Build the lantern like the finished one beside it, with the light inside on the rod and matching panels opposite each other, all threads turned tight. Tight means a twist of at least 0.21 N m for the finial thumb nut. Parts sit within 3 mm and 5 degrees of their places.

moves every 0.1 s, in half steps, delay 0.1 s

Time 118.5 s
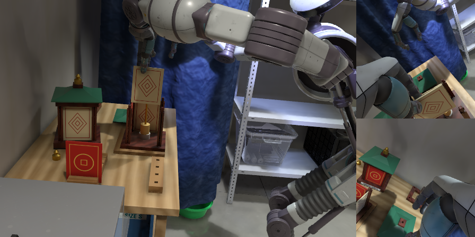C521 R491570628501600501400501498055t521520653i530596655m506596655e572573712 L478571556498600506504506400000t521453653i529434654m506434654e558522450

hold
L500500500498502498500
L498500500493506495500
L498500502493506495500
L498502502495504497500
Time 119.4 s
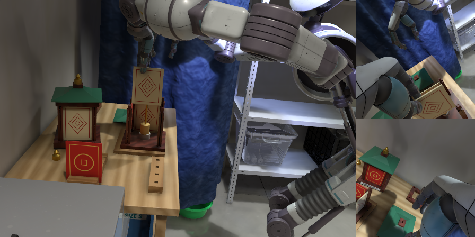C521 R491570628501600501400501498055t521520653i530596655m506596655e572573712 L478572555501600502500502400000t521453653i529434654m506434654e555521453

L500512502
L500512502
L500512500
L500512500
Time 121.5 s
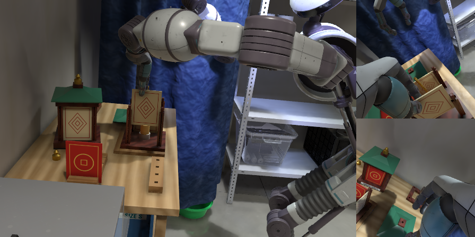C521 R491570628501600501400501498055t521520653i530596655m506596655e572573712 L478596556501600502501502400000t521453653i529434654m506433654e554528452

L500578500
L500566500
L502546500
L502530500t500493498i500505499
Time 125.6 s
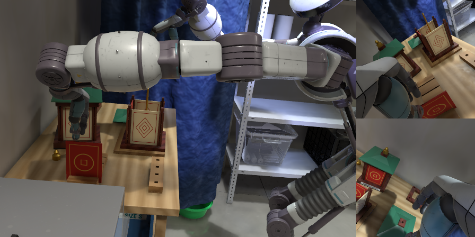C521 R491570628501600501400501498055t521520653i530596655m506596655e572573712 L438607487501600500501500400018t521461653i529423654m505423654e542538462

hold
hold
hold
hold
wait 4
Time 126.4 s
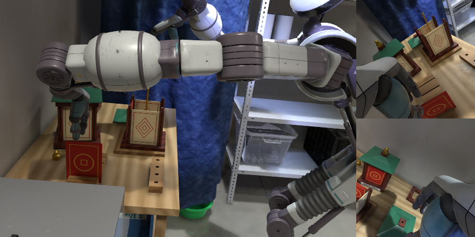C521 R491570628501600501400501498055t521520653i530596655m506596655e572573712 L438607487501600500501500400018t521461653i529423654m505423654e542538462

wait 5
L500520500
L500538500500500502500
L500548500
L500538500
L500522500
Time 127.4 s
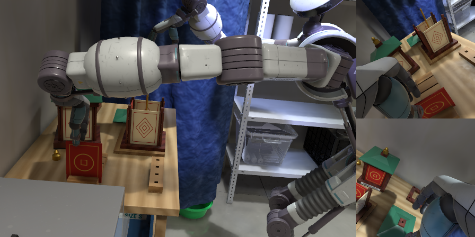C521 R491570628501600501400501498055t521520653i530596655m506596655e572573712 L438614487500600500501500400018t521461653i529423654m505423654e542541462

L500508500
hold
Li500501500m500501500
Lt500496500i500504500m500504500
hold
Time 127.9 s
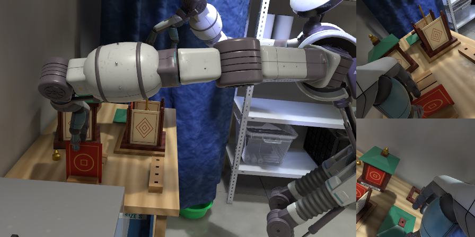C521 R491570628501600501400501498055t521520653i530596655m506596655e572573712 L438616487500600500501500400017t521461653i529424654m505424654e542541462

Li500504500m500505500
Lt500497500i500504500m500505500
Li500504500m500505500
Lt500497500i500505500m500505500
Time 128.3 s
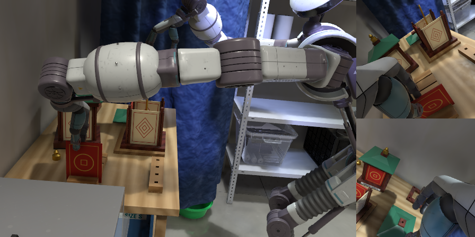C521 R491570628501600501400501498055t521520653i530596655m506596655e572573712 L438616487500600500501500400007t522456653i529429655m505430654e542541462

Lt500497500i500505500m500505500
Lt500497500i500505500
Lt500499500i500501500m501500500
Lt500495498i500502498m501501499
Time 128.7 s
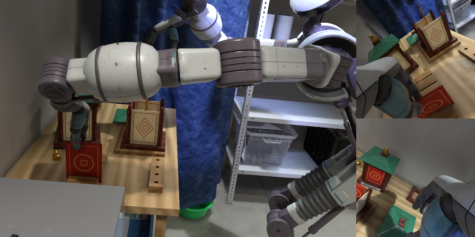C521 R491570628501600501400501498055t521520653i530596655m506596655e572573712 L438616487500600500501500400001t522455653i529434655m505434655e542541462

Lt501490497i500505497m500503498
Lt501490497
Lt501490497i500506498m500504498
hold
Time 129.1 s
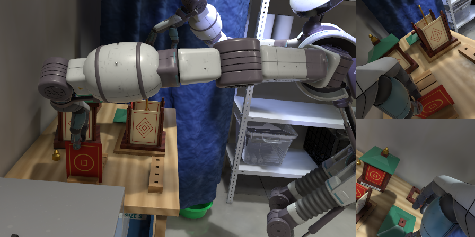C521 R491570628501600501400501498055t521520653i530596655m506596655e572573712 L438616487500600500501500400000t522453653i530434654m506434654e542541462

hold
Li500506498
hold
L500496500
L500480500
L503460504
L516448522
L532444543
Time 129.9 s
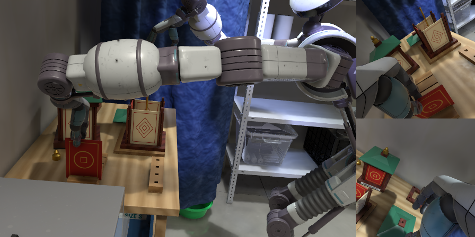C521 R491570628501600501400501498055t521520653i530596655m506596655e572573712 L438611488500600500501500400000t522453653i530434654m506434654e543538460

L548442563
L556442573500498500500
L557446577502496498500
L554452574502492498500
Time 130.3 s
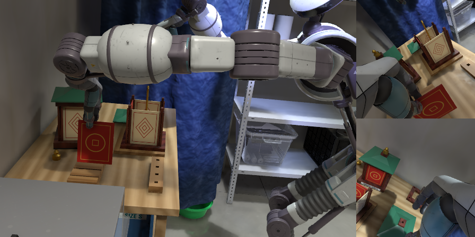C521 R491570628501600501400501498055t521520653i530596655m506596655e572573712 L449598503500600499502499400000t522453652i530434654m506434654e553533452

L548458565502480500500
L543462557502468500500
L540464552504462499500
L540464552504460501500
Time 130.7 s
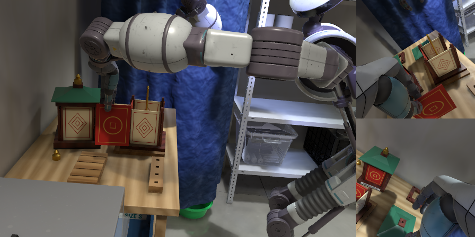C521 R491570628501600501400501498055t521520653i530596655m506596655e572573712 L459590515500600499521499402000t522453652i530434654m506434654e562531444

L540466552502462502500
L538466552502462502500e538506473
L538466552502462500500e531508478
L538464552502460500500
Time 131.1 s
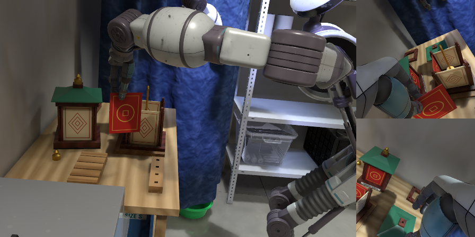C521 R491570628501600501400501498055t521520653i530596655m506596655e572573712 L465584524499600500544500410000t522453652i530434654m506434654e570532439

L540464552502460500500
L540464552502462502500
L540466552502462502500
L540466552502462502500
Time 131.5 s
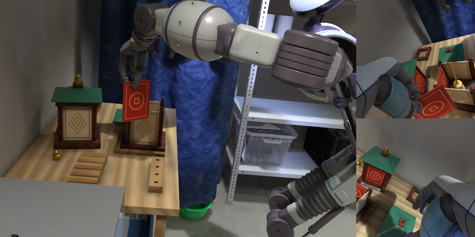C521 R491570628501600501400501498055t521520653i530596655m506596655e572573712 L474576536498600500570501428000t522453652i530434654m506434654e573530437

L540466554502462500500
L538464554502462500500
L538464554500460500500
L540466554500460500500e482456524
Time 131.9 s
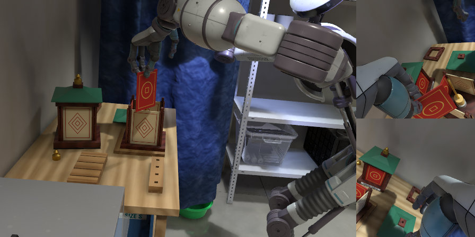C521 R491570628501600501400501498055t521520653i530596655m506596655e572573712 L481570545497600501585502447000t522453652i530434654m506434654e572523439

L540466554500462500500e479452528
L540468554500462500500
L540474554500462500500
L540484556500460500500
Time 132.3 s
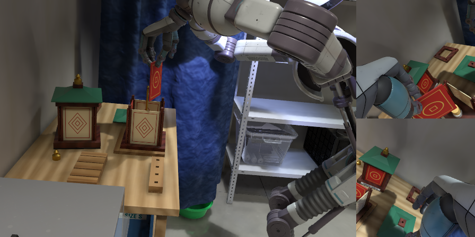C521 R491570628501600501400501498055t521520653i530596655m506596655e572573712 L489563556497600500596503472000t522453652i530434654m506434654e568512446

L538508552500460500500
L530532543500464500500
L519546527500476500500
L508542511500488500500e479498520
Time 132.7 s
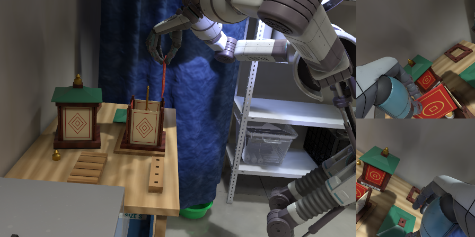C521 R491570628501600501400501498055t521520653i530596655m506596655e572573712 L496566566496600499600504498000t522453652i530434654m506434654e562502456

L502526500
L500510498
hold
hold
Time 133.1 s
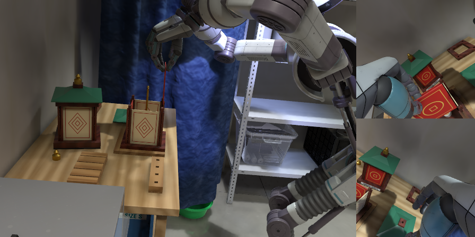C521 R491570627501600501400501498055t521520653i530596655m506596655e572573712 L497570566496600499600504502000t522453652i530434654m506434654e560503457

L500500502500498500500
L500500500
hold
hold
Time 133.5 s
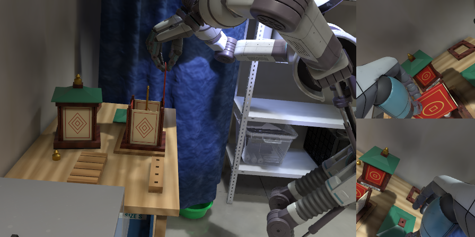C521 R491570628501600501400501498055t521520653i530596655m506596655e572573712 L497570566496600499600504502000t522453652i530434654m506434654e560502457

hold
hold
hold
hold
hold
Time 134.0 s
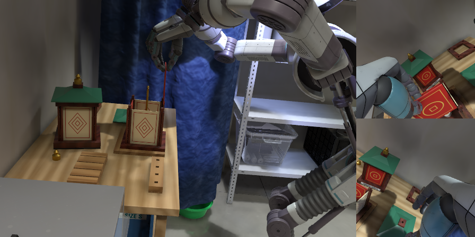C521 R491570628501600501400501498055t521520653i530596655m506596655e572573712 L497570566496600499600504502000t522453652i530434654m506434654e560502457

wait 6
L500500500500502500500
L500502498502504502500
L499506496503504504500t502490497m500505498
L499510496
L500512498
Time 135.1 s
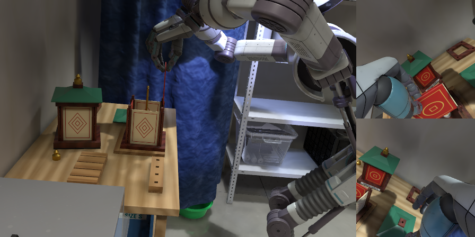C521 R491570628501600501400501498055t521520653i530596655m506596655e572573712 L497571566495600500600505500000t522453653i530434654m505435654e561504456

L500512500
L500512500
L500512500
L500512500
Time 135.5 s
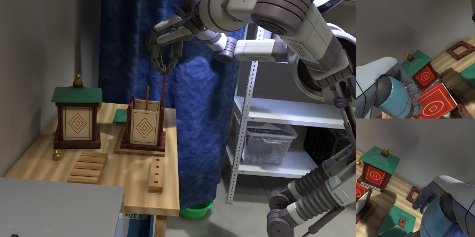C521 R491570628501600501400501498055t521520653i530596655m506596655e572573712 L497573566495600500600505500000t522453653i530434654m505435654e560505456

L500512500
L500512500
L500512500
L500512500
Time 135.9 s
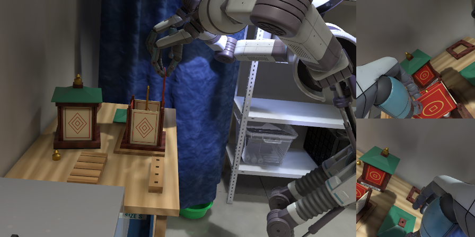C521 R491570628501600501400501498055t521520653i530596655m506596655e572573712 L497576566495600500600505500000t522453653i530434654m505435654e560505456

L500512500
L500500500
hold
hold
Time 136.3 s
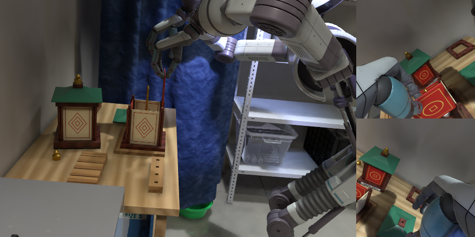C521 R491570628501600501400501498055t521520653i530596655m506596655e572573712 L497577566495600500600505500000t522453653i530434654m505435654e560505456

hold
hold
hold
hold
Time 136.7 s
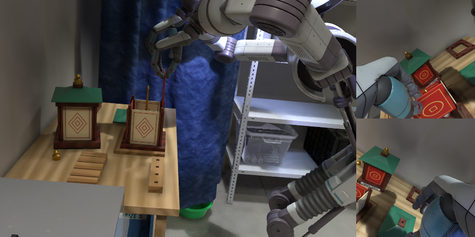C521 R491570628501600501400501498055t521520653i530596655m506596655e572573712 L497577566495600500600505500000t522453653i530434654m505435654e560505456

hold
L500494500
L500488500
hold
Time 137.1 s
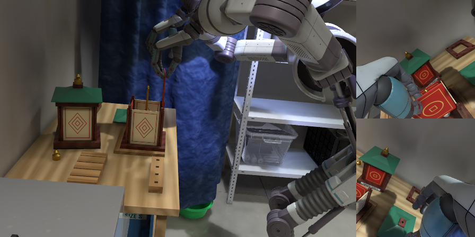C521 R491570628501600501400501498055t521520653i530596655m506596655e572573712 L497576566495600500600505500000t522453653i530434654m505435654e560505456

hold
hold
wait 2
L500500500500502500500
L502498500500506502500
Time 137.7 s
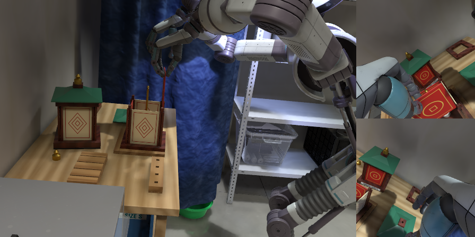C521 R491570628501600501400501498055t521520653i530596655m506596655e572573712 L497575566495600500600505500000t522453653i530434654m505435654e560505456

L502498500501510504500
L502502498
L502508500
L500512502
